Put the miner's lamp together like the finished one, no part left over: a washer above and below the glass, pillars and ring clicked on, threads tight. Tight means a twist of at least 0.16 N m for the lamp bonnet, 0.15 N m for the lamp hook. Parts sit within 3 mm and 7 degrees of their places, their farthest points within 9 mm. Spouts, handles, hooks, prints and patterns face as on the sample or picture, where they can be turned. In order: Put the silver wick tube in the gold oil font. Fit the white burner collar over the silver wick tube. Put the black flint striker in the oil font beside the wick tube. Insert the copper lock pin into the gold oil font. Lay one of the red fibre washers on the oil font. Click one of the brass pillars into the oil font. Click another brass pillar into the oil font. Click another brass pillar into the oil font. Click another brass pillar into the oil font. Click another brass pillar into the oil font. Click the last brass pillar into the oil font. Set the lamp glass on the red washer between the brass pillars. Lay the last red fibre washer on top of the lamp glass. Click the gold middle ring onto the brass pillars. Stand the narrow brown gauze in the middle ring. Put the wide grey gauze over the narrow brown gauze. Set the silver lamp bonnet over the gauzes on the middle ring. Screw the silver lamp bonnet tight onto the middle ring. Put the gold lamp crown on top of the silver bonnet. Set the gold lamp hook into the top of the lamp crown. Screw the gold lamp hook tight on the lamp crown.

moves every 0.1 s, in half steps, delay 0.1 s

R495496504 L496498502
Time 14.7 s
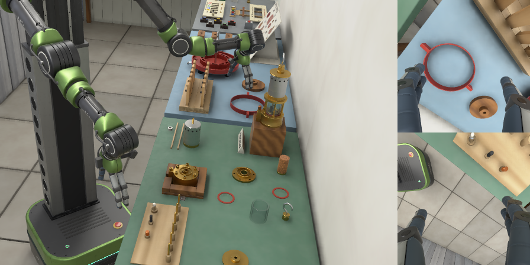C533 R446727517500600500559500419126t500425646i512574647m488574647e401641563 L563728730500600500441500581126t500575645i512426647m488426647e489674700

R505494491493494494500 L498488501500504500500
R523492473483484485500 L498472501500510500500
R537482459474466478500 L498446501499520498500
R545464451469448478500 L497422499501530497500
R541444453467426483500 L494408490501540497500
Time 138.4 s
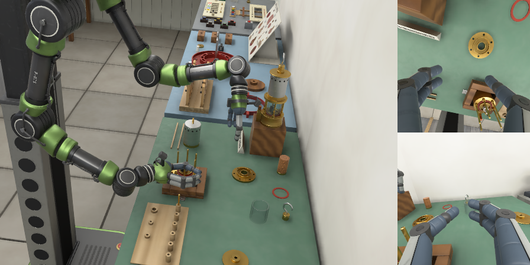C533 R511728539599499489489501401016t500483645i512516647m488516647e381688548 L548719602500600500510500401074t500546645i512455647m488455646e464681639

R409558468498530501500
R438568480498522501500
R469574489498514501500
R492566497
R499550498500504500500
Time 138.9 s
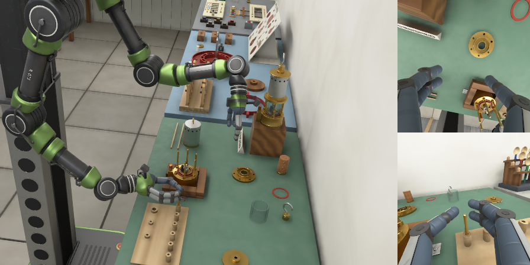C533 R497742533596500472472500404016t500483645i512516647m488516647e374686549 L548719602500600500510500401074t500546645i512455647m488455646e464681639

R498528501
hold
hold
hold
hold
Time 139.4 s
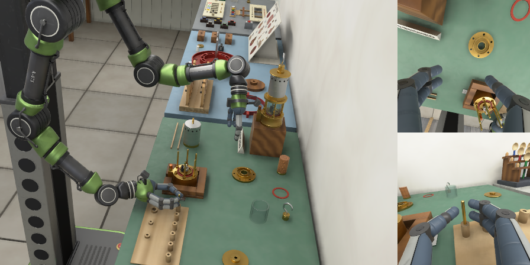C533 R497747533596500471471500404016t500483645i512516647m488516647e378688547 L548719602500600500510500401074t500546645i512455647m488455646e464681639

Rt500503501i500495500m500496500
Rt500504501m500495500
R501498502t500504500i500494500m500495500
Rt500506500i500494500m500495500
Rt500506500i500494500m500495500
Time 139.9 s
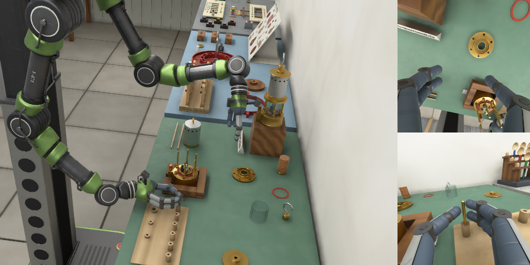C533 R498747534596500471471500404005t500488646i512510647m488510647e378688547 L548719602500600500510500401074t500546645i512455647m488455646e464681639

Rt500505500i500494500m500495500
Rt500503498i500497498m500497499
Rt500508496i500493496m500494497
Rt500513493i500490494m500491495
Ri500490495m500490495
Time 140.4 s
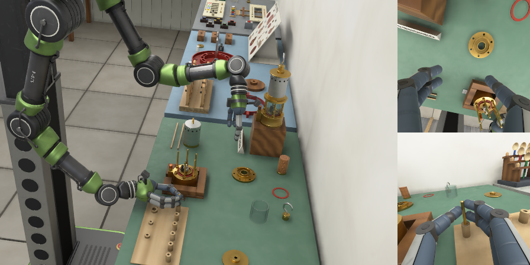C533 R498747534596500471471500404002t500490646i512508647m488509647e378688547 L548719602500600500510500401074t500546645i512455647m488455646e464681639

Rt500513494i500489496
Rm500490496
hold
hold
hold
hold
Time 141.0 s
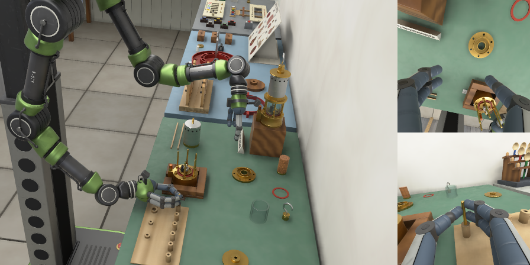C533 R498747534596500471471500404001t500491645i512508647m488509647e378688547 L548719602500600500510500401074t500546645i512455647m488455646e464681639

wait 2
R497496499
R497482499
R498464501
R498442501
R499428503
R501422513500502500500
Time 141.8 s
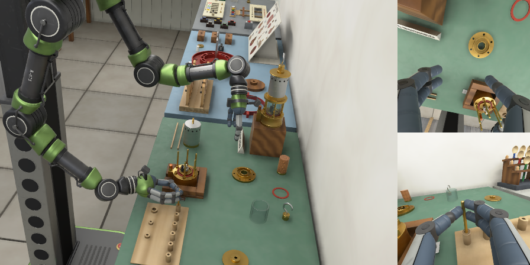C533 R498739534596500471471500404001t500491645i512508647m488509647e373686548 L548719602500600500510500401074t500546645i512455647m488455646e464681639

R505428528500498500500
R508450551499480498500
R507474570499460498500
R502484588499444498500
R492480601500442500500
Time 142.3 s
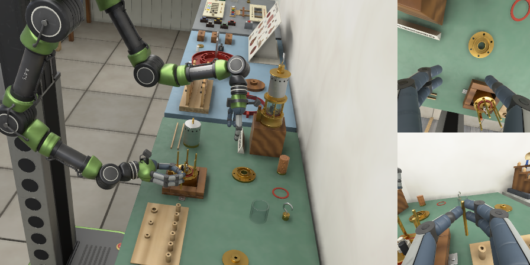C533 R500729545599499489489500401001t500491645i512508647m488509647e369684547 L548719602500600500510500401074t500546645i512455647m488455646e464681639

R477468607500448500500
R467462603500458500500
R467482583500468500500t500511495i500488494
R474512558500474500500
R485534532500482500500
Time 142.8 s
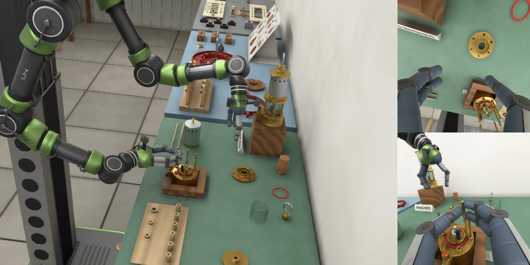C533 R495724564599500517517500401001t500491645i512508647m488509647e367683543 L548719602500600500510500401074t500546645i512455647m488455646e464681639

R493536514500488500500
R498524505
hold
hold
R497500499
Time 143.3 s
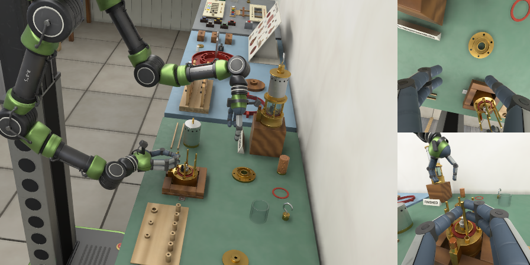C533 R494730567597500524524500403001t500490645i512507647m488509647e370685543 L548719602500600500510500401074t500546645i512455647m488455646e464681639

hold
hold
hold
R500502500505494502500
R499508498510490502500
R498512496508490503500
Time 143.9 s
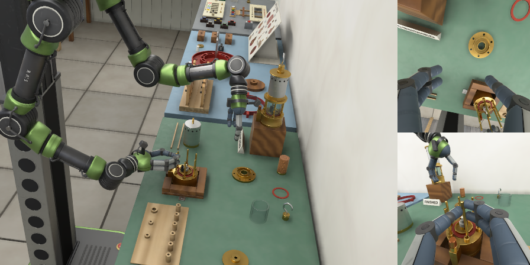C533 R494730567597500524524501403001t500490645i512507647m488509647e370685544 L548719602500600500510500401074t500546645i512455647m488455646e464681639

R499514498505494502500
R500512500
R498512501
R498510501
hold
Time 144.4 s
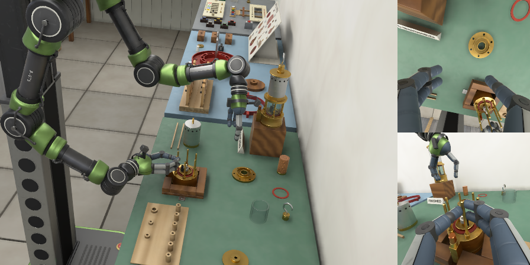C533 R494733567596501529529505404001t500490645i512507647m488509647e374686546 L548719602500600500510500401074t500546645i512455647m488455646e464681639

R498504501
Ri500489495m500489495
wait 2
R498500501t500517492i500485493m500485493
R498504501t500519490i500483492m500483492
R498506501
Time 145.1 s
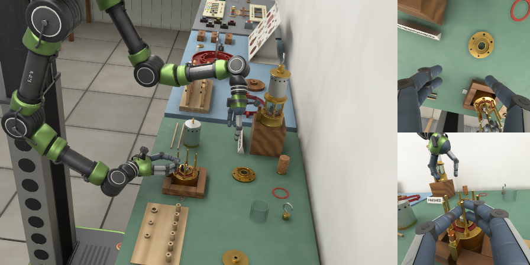C533 R494734567596501529529505404000t500491645i512507647m488508646e375686546 L548719602500600500510500401074t500546645i512455647m488455646e464681639

R497510499
R497512499
R496514500
hold
hold
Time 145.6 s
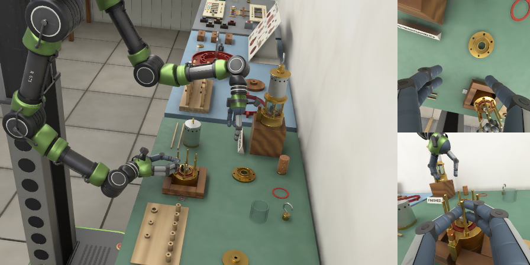C533 R494734567596499529529505404000t500491645i512507647m488508646e376687546 L548719602500600500510500401074t500546645i512455647m488455646e464681639

R496504500
R496496500
hold
hold
hold
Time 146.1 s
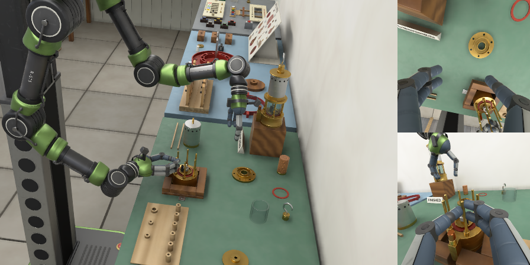C533 R494734567596501529529505404000t500491645i512507647m488508646e375687546 L548719602500600500510500401074t500546645i512455647m488455646e464681639

R496494500t500514493i500487494m500487494
R496492502t500505498i500495498m500496498
Rt500499500i500501500m500501500
Rt500498500i500502500m500502500
Rt500497500i500503500m500503500
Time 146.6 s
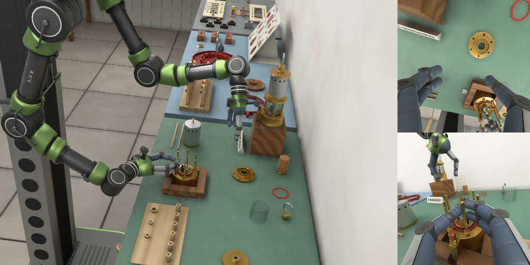C533 R494734567596501529529505404003t500489645i512509647m488510647e374686546 L548719602500600500510500401074t500546645i512455647m488455646e464681639

Rt500496500i500504500m500504500
Rt500496500i500505500m500504500
Rt500498500
R499492498t500499500
R499474498
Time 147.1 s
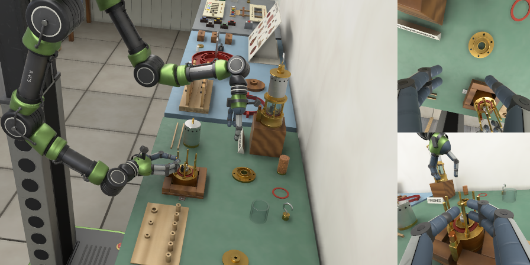C533 R494733567596501529529505404013t500485645i512514647m488514647e374686546 L548719602500600500510500401074t500546645i512455647m488455646e464681639

R498456501498496501500
R498444501496488506500
R499440498492472512500
R503442497486456519500
R508448492479444524500
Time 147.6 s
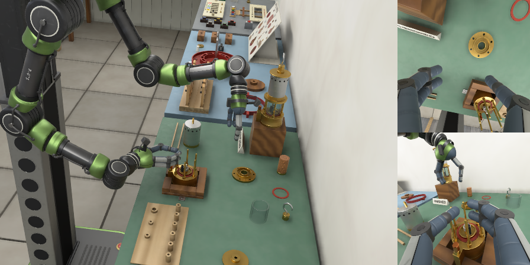C533 R494723567592506538538504408013t500484645i512515647m488515647e372685549 L548719602500600500510500401074t500546645i512455647m488455646e464681639

R513460488474436526500
R533470480469438524500
R567478468466450518500
R601484461463462509500
R623486462463474500500
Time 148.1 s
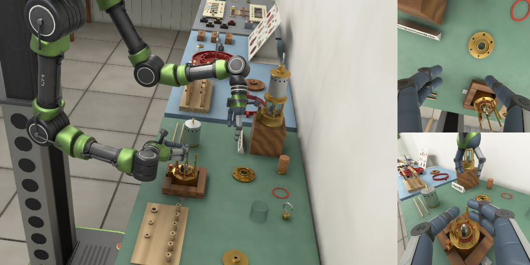C533 R504717563565533569574495433014t500484645i512515647m488515647e400693544 L548719602500600500510500401074t500546645i512455647m488455646e464681639

R635488470462478492500
R639490480459480484500
R637494487451476477500
R628502490444468469500
R615508491438456465500
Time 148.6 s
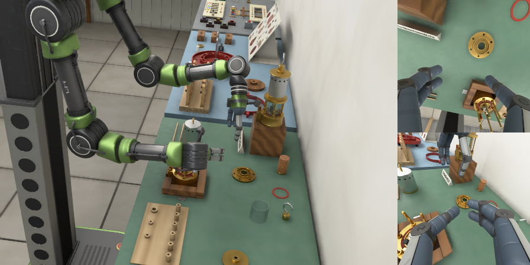C533 R533716558558547567582466454014t500484645i512515647m488515647e432690534 L548719602500600500510500401074t500546645i512455647m488455646e464682639

R598514490433446463500
R577518488429438464500
R556520483430432466500
R537520480432426472500
R521516476432422476500
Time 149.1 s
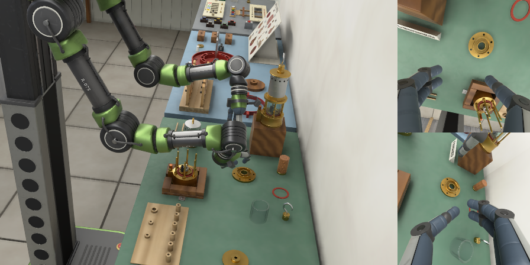C533 R549720555544564562577437510014t500484645i512515647m488515647e451683534 L548719602500600500510500401074t500546645i512455647m488455646e463682639

R506510472435420484500
R494502470440420490500
R483496470446422496500
R476490473455426501500
R467486477465432504500
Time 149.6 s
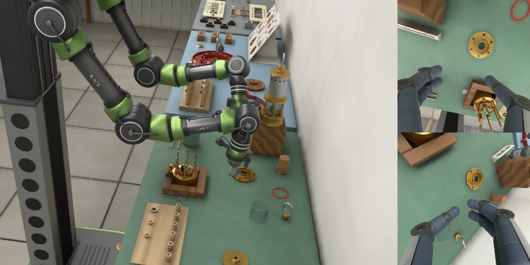C533 R548722548515588546540452578014t500484645i512515647m488515647e461678538 L548719602500600500510500401074t500546645i512455647m488455646e463682639

R463482483476438505500
R458484487486442508500
R456486488496446510500
R465490488502448506500
R488494486507450495500
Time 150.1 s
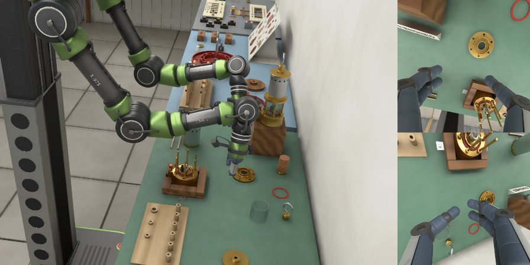C533 R540719544492592538504462592014t500484645i512515647m488515647e460678540 L548719602500600500510500401074t500546645i512455647m488455646e463682639

R505498487510456487500
R513500488509466485500
R511500491506478489500
hold
R502498499
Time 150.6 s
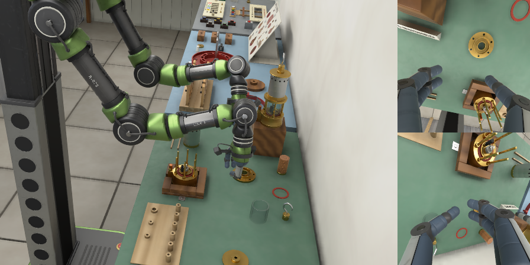C533 R542719542490591541479458588014t500484645i512515647m488515647e459679538 L548719602500600500510500401074t500546645i512455647m488455646e463682639

hold
hold
B502500500
B510499500
B522498500
B534496500
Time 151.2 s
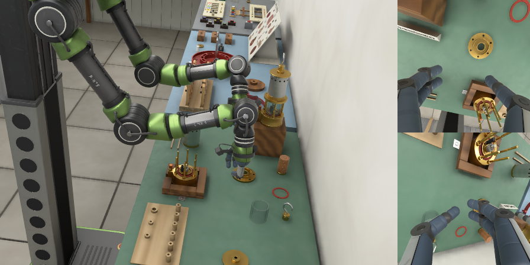C533 R543718542490591541479458588014t500484645i512515647m488515647e460679538 L549718602500600500510500401074t500546645i512455647m488455646e465682639

B540495500
B543495500
B540496500
B533497500
B523498500
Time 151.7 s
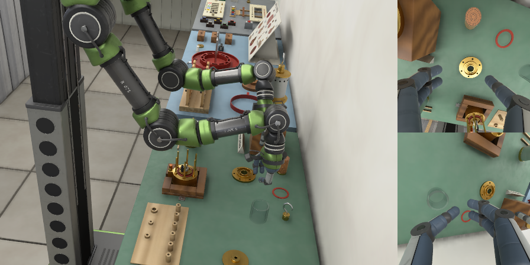C533 R567720537489590541479457588014t500484645i512515647m488515647e481679534 L573720597499600500510500401074t500546645i512455647m488455646e485681635

B511499500
hold
hold
hold
hold
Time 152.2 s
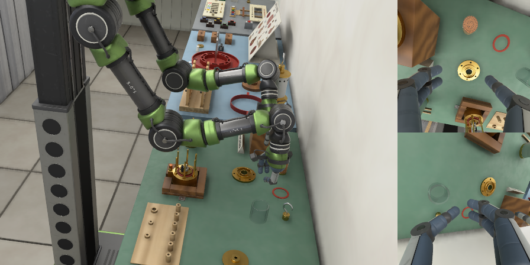C533 R568719537490591541479458588014t500484645i512515647m488515647e486679532 L574719597500600500510500401074t500546645i512455647m488455646e490682634

hold
hold
hold
hold
hold
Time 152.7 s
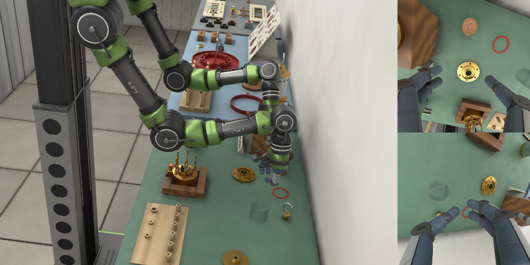C533 R570719537490591541479458588014t500484645i512515647m488515647e486679532 L576719597500600500510500401074t500546645i512455647m488455646e491682634

hold
hold
hold
R502508495497492499500t500498500i500502500m500502500
R502516488493482499500
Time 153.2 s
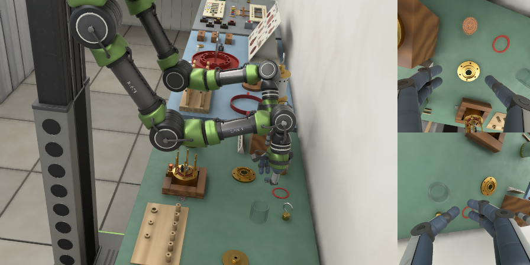C533 R570720536490591541478458588014t500484645i512515647m488515647e486679532 L575719597500600500510500401074t500546645i512455647m488455646e491682634

R507532480487466495500
R510544472482454492500
R513556464478442488500
R516564459477436486500
R513564464479436485500
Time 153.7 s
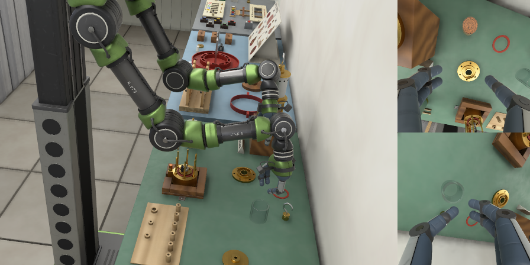C533 R572730530484596524446471579017t500482645i512516647m488517647e485680533 L575719597500600500510500401074t500546645i512455647m488455646e491682634

R510558472482444483500
R504548483488460487500
R501536493494476490500
R497522499496488495500
hold
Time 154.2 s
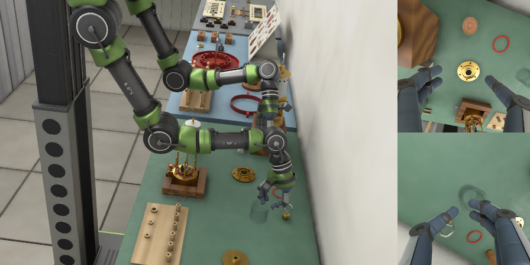C533 R574739526486598512424482563017t500482645i512516647m488517647e482682533 L575719597500600500510500401074t500546645i512455647m488455646e491682634

R498502501
hold
hold
R495504504
R492514508
R492530508
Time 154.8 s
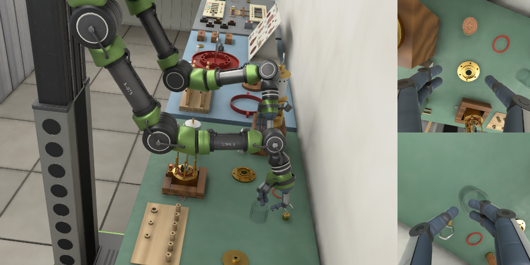C533 R574741526486598511424483562017t500482645i512516647m488517647e481682533 L575719597500600500510500401074t500546645i512455647m488455646e491682634

R495542504
R496534502
hold
hold
hold
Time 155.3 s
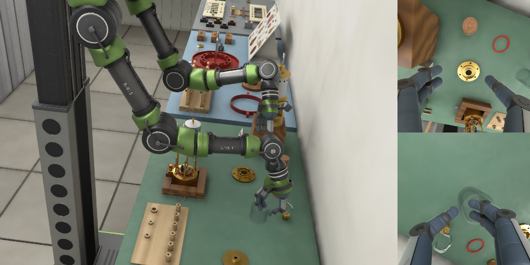C533 R573747527486598511424483562017t500482645i512516647m488517647e481682533 L575719597500600500510500401074t500546645i512455647m488455646e491682634

hold
Rt500503500i500495500m500496500
Rt500504500i500494500m500495500
Rt500504501i500494500m500495500
Rt500504501i500494500m500495500
Rt500499500i500494500m500495500
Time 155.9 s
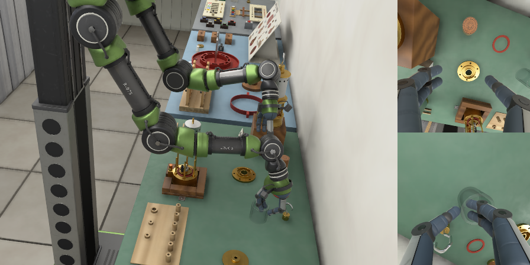C533 R573747527486598511424483562009t500486646i512511647m488512647e480682533 L575719597500600500510500401074t500546645i512455647m488455646e491682634

Rt500499499i500499499m500494500
Rt500507497i500495497m500496498
Rt500516494i500490495m500493496
Rt500519492i500488495m500491495
Rt500516493m500490495
